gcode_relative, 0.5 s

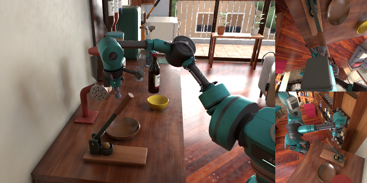R 314 -482 1196, -16 -9 -98, -62 -76 17, 40. Camera 715 171 1603, -54 -71 -45, -80 60 -1

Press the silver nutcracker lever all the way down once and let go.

G91 G1 X-12.8 Y6.3 Z-8.3
